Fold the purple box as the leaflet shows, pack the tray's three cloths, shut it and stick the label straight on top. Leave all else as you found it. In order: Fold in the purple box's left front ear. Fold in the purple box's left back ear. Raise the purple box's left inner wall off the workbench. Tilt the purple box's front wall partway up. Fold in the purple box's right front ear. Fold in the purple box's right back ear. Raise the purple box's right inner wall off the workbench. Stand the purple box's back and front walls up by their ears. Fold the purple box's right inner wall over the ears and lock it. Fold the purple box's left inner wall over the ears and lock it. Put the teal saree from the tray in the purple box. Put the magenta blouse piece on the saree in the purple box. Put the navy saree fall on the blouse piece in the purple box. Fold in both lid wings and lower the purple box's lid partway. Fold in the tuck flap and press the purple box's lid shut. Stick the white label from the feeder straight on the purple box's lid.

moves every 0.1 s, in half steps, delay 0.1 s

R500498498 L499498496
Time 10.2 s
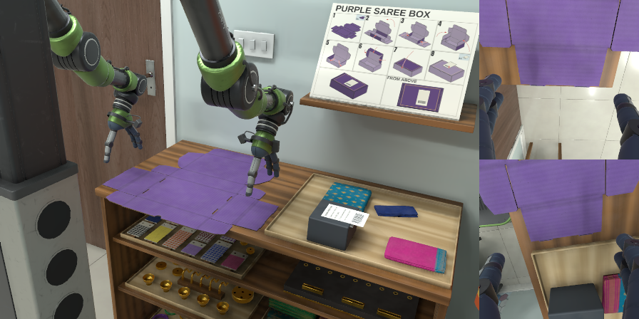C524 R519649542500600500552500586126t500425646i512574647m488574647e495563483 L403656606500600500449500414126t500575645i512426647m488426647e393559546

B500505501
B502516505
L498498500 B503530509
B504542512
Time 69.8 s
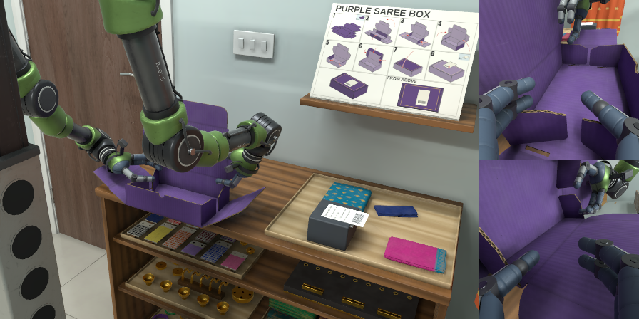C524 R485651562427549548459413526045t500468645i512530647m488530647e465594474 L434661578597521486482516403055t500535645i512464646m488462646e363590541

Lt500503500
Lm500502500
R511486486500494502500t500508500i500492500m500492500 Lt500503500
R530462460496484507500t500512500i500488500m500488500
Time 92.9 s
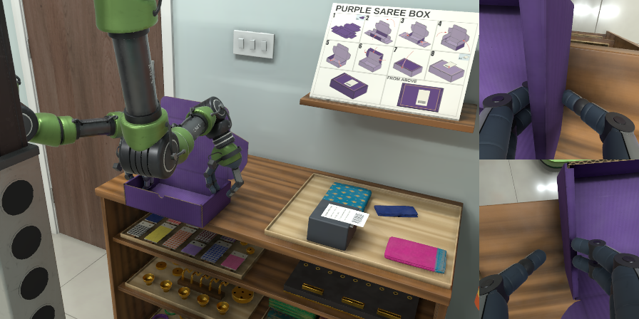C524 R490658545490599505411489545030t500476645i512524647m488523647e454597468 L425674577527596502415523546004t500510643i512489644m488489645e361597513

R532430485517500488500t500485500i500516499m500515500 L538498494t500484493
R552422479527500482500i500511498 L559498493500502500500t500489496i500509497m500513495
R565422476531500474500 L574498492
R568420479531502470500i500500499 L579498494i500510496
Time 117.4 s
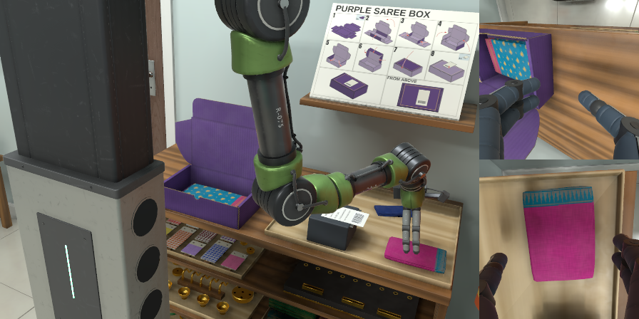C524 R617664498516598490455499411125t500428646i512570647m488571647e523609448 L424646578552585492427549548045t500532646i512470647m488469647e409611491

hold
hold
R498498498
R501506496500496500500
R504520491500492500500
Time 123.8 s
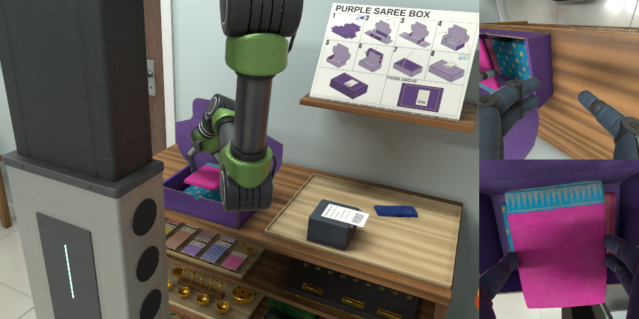C524 R480651557509598515589499454097t500444645i512559647m488559646e504609456 L423646579552585492427549548045t500532646i512470647m488469647e409611491

hold
R508526512
R513552524
R513578524
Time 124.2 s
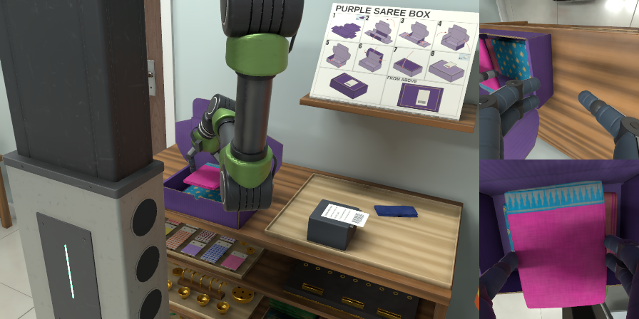C524 R480652557508598515589500455097t500444645i512559647m488559646e504609456 L423646578552585492427549548045t500532646i512470647m488469647e409611491

R509586512
R503578503
R502560498t500523500i500477501m500483501
R501536496t500508501i500492501m500494501
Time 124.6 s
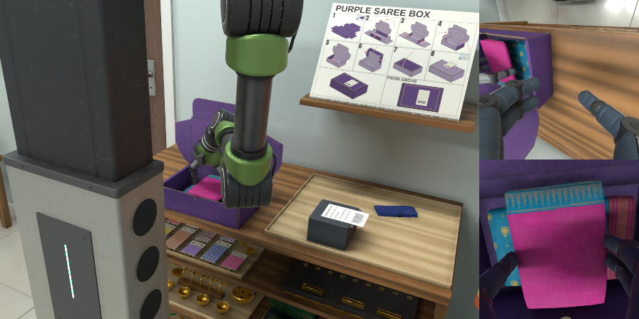C524 R482664561508599515589499454097t500444645i512559647m488559646e505609459 L423646579552585492427549548045t500532646i512470647m488469647e409611491

R501518496t500499500i500501500m500501500
Rt500498500i500502500m500502500
Rt500497500i500503500m500503500
Rt500496500i500504500m500504500
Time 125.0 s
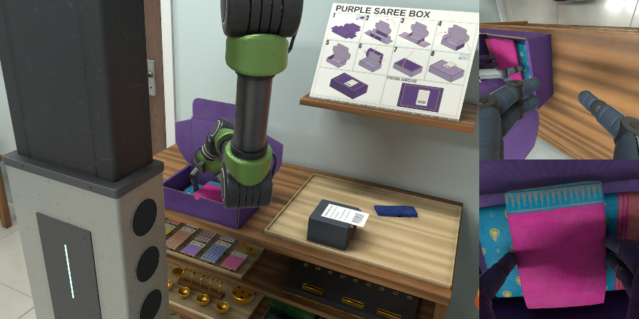C524 R482669561508598515589500454101t500442645i512561647m488561646e505609458 L423646578552585492427549548045t500532646i512470647m488469647e409611491

Rt500492500i500506500m500505500
Rt500494500i500503500m500503500
Rm500501501
Ri500499500
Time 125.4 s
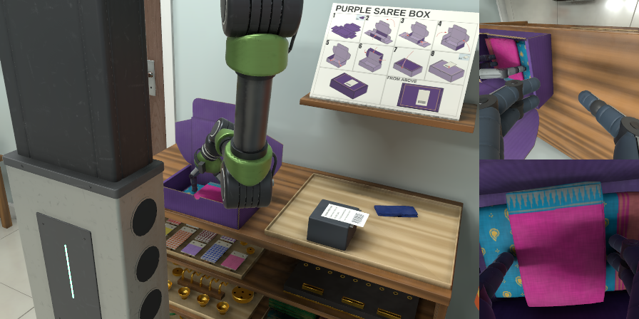C524 R482669561508598516589500454113t500435645i512566647m488565646e505609458 L423646579552585492427549548045t500532646i512470647m488469647e409611491

Ri500499500
Rm500499500
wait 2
R500460498
R501422496
R503394480
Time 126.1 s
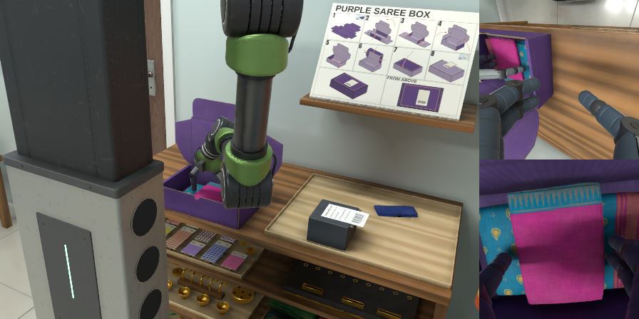C524 R482665561508598516589500454113t500434645i512565647m488565647e505609458 L423646579552585492427549548045t500532646i512470647m488469647e409611491

R511396461500502500500t500505500i500496500m500496500
R545424449503512503500t500512500i500488500m500488500
R584454446507522506500t500512500i500488500m500488500
R615478444508530508500t500512500i500488500m500488500
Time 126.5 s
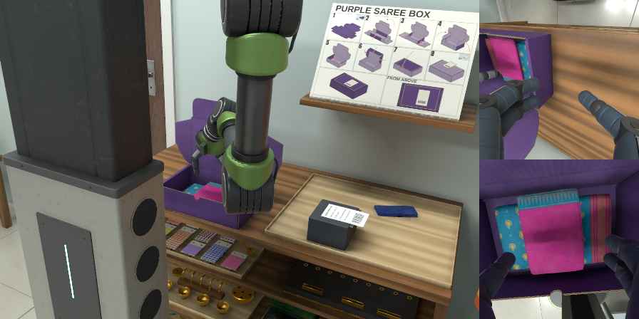C524 R485652555508598517588501452100t500441645i512558647m488558647e505610454 L423646579552585492427549548045t500532646i512470647m488469647e409611491

R629488446508534510500t500503500i500499500m500499500
R633492447508536508500t500509500i500494500m500494500
R635492447508536508500t500503500i500497500m500497500
R635492449509536506500t500505500i500495500m500495500
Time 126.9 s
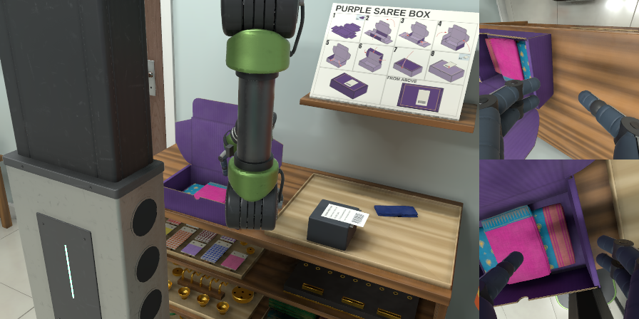C524 R505650547506598520577508437083t500450645i512551647m488551647e507611441 L423646578552585492427549548045t500532646i512470647m488469647e409611491

R635488455509534504500t500504500
R636486462510534502500t500515499i500490500m500490500
R638484470508534500500t500501500i500497500m500498500
R639482483509534498500i500499500
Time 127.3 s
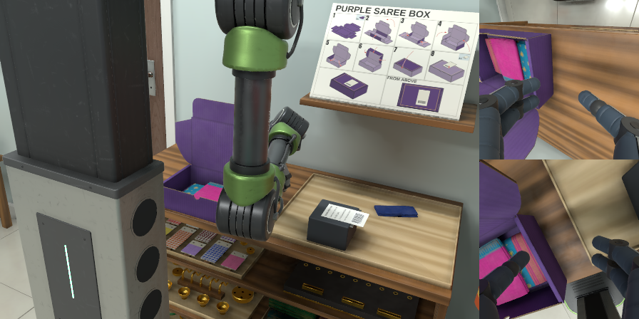C524 R530647539507597524562515423065t500461645i512543647m488543647e504611433 L423646578552585492427549548045t500532646i512470647m488469647e409611491

R641484493507534495500
R641490504505534495500t500496500
R641496512501534494500
R641504520501534494500
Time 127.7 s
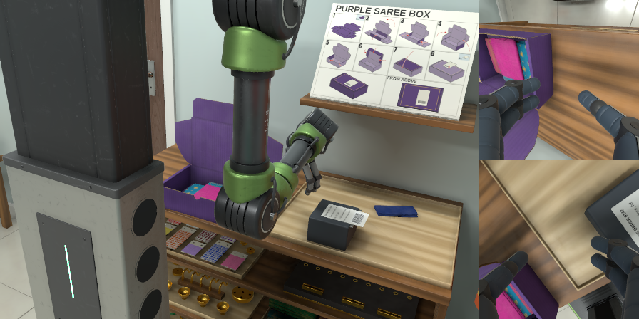C524 R549646539512596526548517414074t500454645i512545647m488545647e505611437 L423646578552585492427549548045t500532646i512470647m488469647e409611491

R640510526499532496500
R637518529499530496500
R636524533498530498500
R632532532498528498500
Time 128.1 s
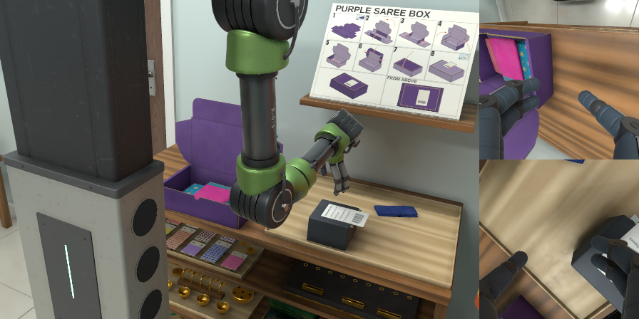C524 R575648544519596522531516406074t500454645i512545647m488545647e515610449 L423646579552585492427549548045t500532646i512470647m488469647e409611491

R632538532498528500500
R631544530498526500500
R631548528498526500500
R630550522496526499500
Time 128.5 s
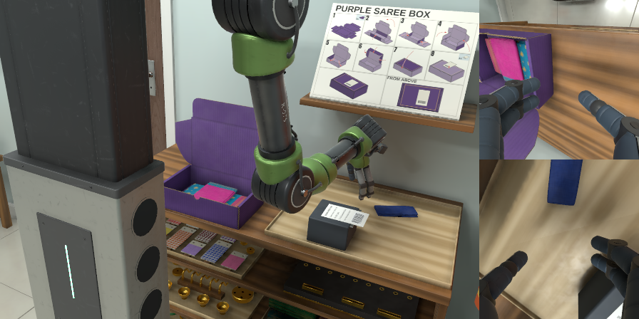C524 R594654548521596518518515403074t500453645i512545647m488545647e524608457 L423646578552585492427549548045t500532646i512470647m488469647e409611491

R627554517496526501500
R627556509496526501500
R621554501496526501500
R587538497496520499500
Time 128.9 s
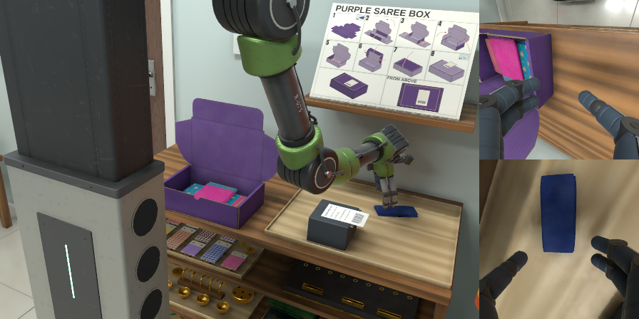C524 R614663550522597513504512401074t500453645i512545647m488545647e537602467 L423646578552585492427549548045t500532646i512470647m488469647e409611491

R548520495
hold
hold
R498498500
